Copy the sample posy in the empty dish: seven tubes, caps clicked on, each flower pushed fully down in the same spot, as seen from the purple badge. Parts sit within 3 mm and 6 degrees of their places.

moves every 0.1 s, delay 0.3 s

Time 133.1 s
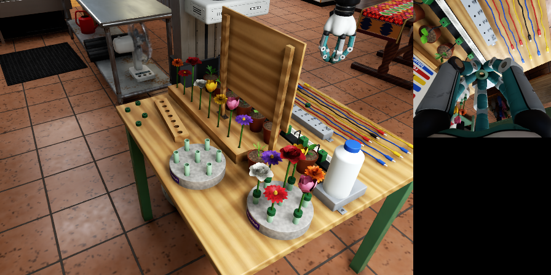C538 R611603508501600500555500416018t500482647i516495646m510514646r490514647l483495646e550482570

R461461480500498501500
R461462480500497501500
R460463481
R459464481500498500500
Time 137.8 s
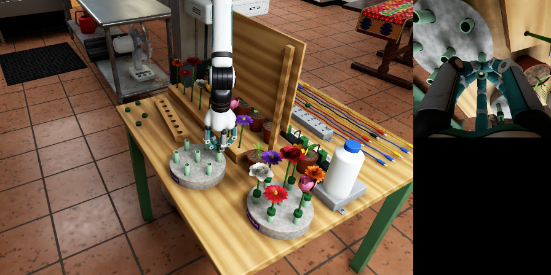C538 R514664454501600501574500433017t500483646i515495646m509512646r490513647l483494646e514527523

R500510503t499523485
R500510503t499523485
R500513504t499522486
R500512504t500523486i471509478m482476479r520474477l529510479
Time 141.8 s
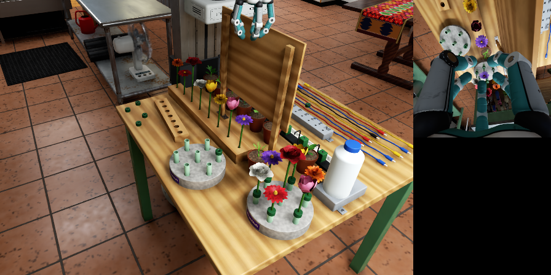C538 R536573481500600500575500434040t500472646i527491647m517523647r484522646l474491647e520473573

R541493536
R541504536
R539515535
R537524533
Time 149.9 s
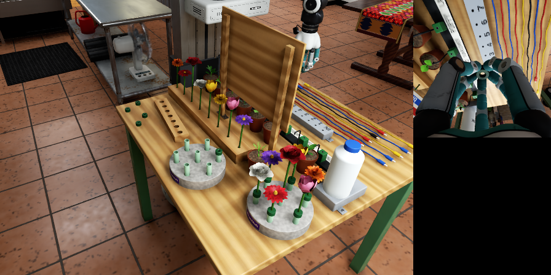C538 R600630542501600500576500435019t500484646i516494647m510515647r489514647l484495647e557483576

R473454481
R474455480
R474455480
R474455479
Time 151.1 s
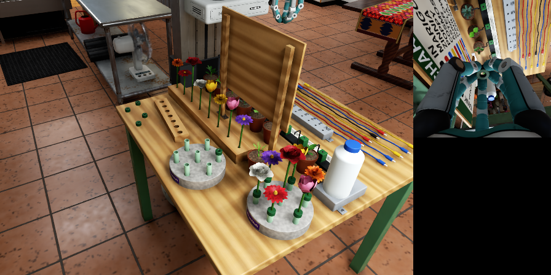C538 R564571515500600500576500435019t500484646i517495647m511515647r490514646l485496647e521466597

R456492469
R455504469
R458518471
R463528474
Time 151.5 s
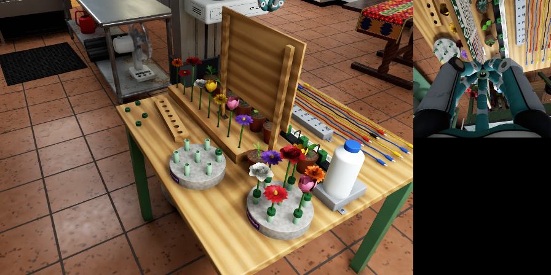C538 R547562503500600500576500435019t500484646i517495647m511515647r490514646l485496647e519466595

R468537477m490487492l515504492
R472542479
R475546481
R477548483
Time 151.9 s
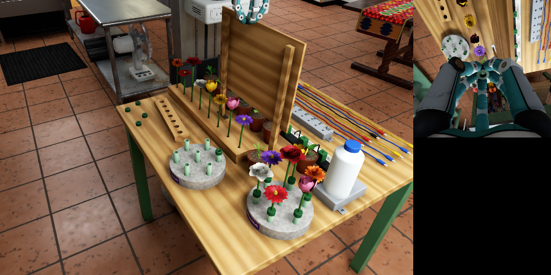C538 R533571493500600501576500435019t500484646i517495647m511515647r490514646l485496647e518468586

R479549484
R480549485
R480549486i485507491m492486491l514506491
R481549486
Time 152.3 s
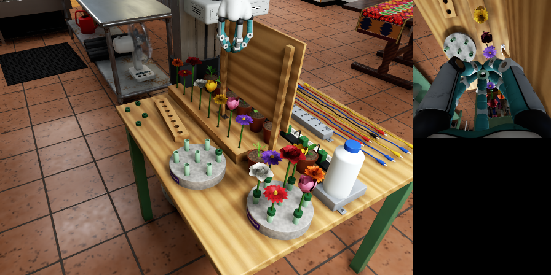C538 R521593483500600501576501435019t500484646i517495647m510515647r490514646l485495647e517475568

R481549485
R481550485
R482550486
R483550487
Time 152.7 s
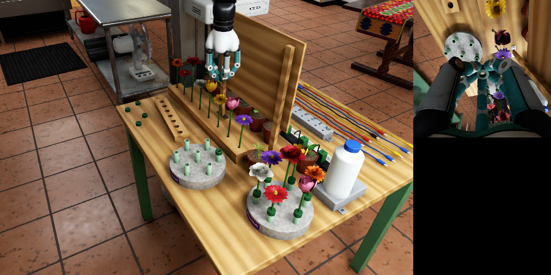C538 R513614477500600501576501435018t500484646i517495647m511515647r490514646l485495647e514485553

R486549490
R490547493
R495538497
R498527500
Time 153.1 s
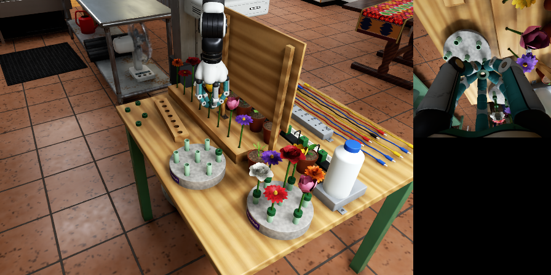C538 R506633471500600501576501435018t500484646i517495647m511515647r490514646l485495647e511495542

R500513501
hold
hold
hold
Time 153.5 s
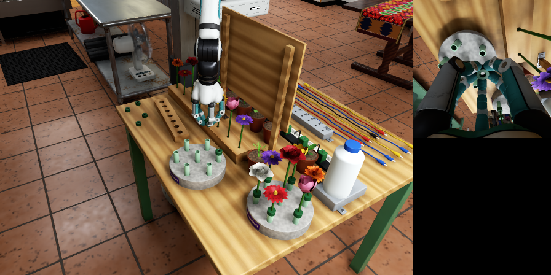C538 R504649469500600501576500435018t500484646i517495647m511515647r490514646l485495647e509506533

Rl514506492
hold
hold
R501499502
hold
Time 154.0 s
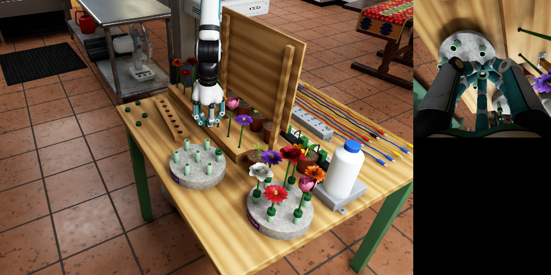C538 R504649469500600500576500435018t500484646i517495647m511515647r490514646l484496647e509506533

hold
hold
R499510501t500513492i477509485m486480485r513482487l522508487
R499522501t500520487i469511476m481473476r518475478l530511478
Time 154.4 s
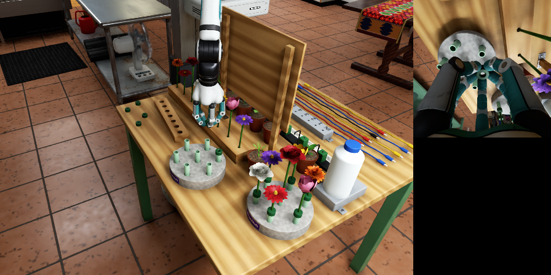C538 R505649470500600500576500435018t500484646i517495647m511515647r490514646l484496647e509506533

R500531501i468511475m480472475r519475478l531511477
R500532500r519474477
R500526501m481472475
R500518501i470512476l530512476
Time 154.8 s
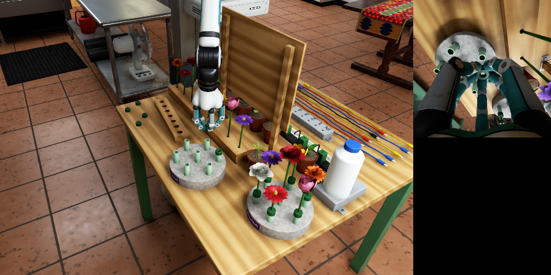C538 R504657470500600500576501435017t500485645i516495646m510515647r490514646l485496647e509512530

R500513502
R500511502
R500510502
R500513503i470512478m483471476r518474478l530512478
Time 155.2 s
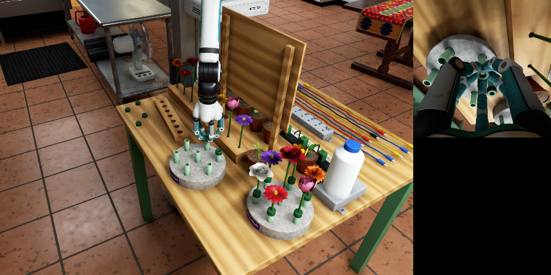C538 R504665470500600501576501435017t500485645i516495646m509515646r490514646l485495647e509518527

R500516504t500519488i470509478m482472477r519474477l531510476
R500518505
R500511504
hold
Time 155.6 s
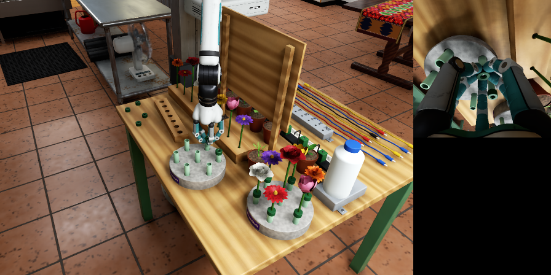C538 R504669470499600500576500435017t500486645i515495646m509515646r490515646l485495646e509522526

hold
R500505502
R500501501t500515491i476508485m486478484r514480485l524508484
R500500500t500505498i491503496m495492496r505493496l509503496
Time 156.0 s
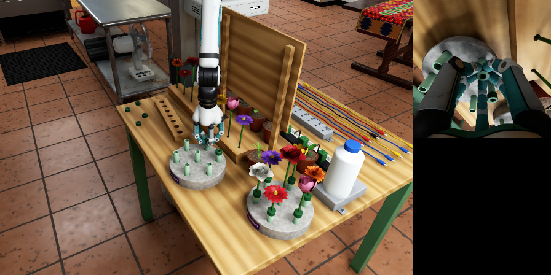C538 R504669470500600499576500435017t500485645i515495646m509515646r490514646l486495646e509521526

Rt500500499i499500500m499500500r501500500l501500500
Rt500500499i500500499m500501500r500501500l500500499
Rt500500499i500500499l500500499
Rt500500499i500500499m500500499r500501499l500500499
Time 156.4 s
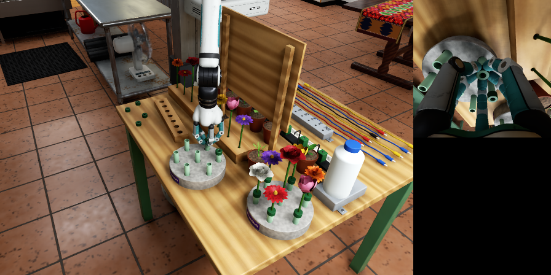C538 R504669469500600500576500435020t500483646i517494647m510516647r489515647l484494648e509521526

Rt500498499i502500499m501502499r499502499l498499499
Rt500497500i503499499m502503499r498503499l497499499
Rt500497501
Ri502499500r499501500l497499500
R500497501t500497501i503499501m502501501r498502501l496499501
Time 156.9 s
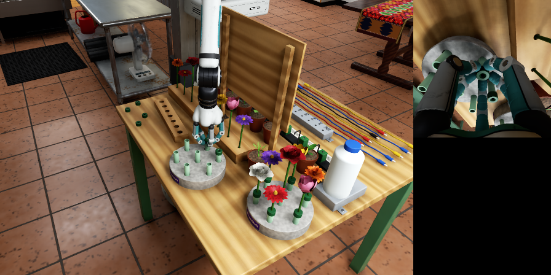C538 R504669470500600500576500435023t500482645i518494646m511517646r489517646l483494646e509521526

R500486501t500493501i506498501m504503501r496504501l493498501
R500473501i506499501
R501459503
R503450506t500498500
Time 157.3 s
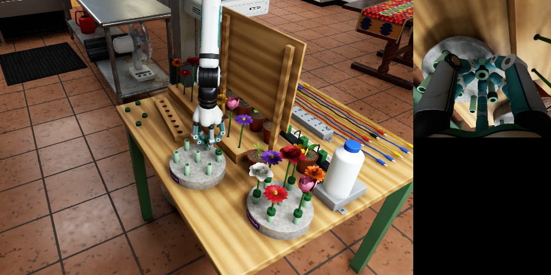C538 R504669470500600500576500435029t500479646i521493646m512519646r487519646l479493646e509521526

R507445509
R509445512
R511446515
R513446517
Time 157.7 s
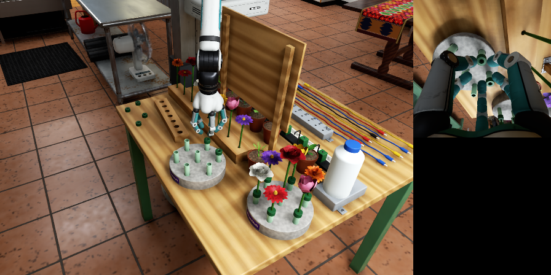C538 R505653471500600500576500435039t500473647i526492647m516522647r484522646l474491647e509509532

R514447518
R513447519
R513447519
R514447519
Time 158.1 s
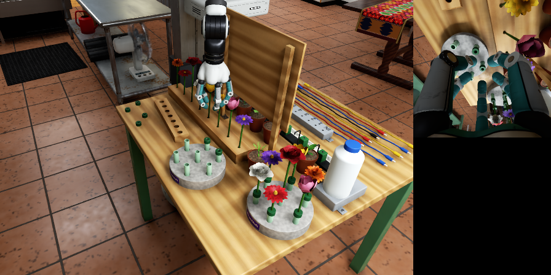C538 R510628477500600500576500435039t500472646i527492647m516522647r484522647l474491647e513488549

R514448519
R514448520
R514448521
R514448521
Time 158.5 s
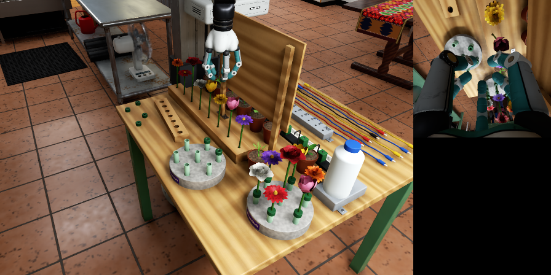C538 R516605485500600500576500435039t500472646i527492647m516522647r484522647l474491647e516476566

R515450522
R517451523
R521454526
R524458529
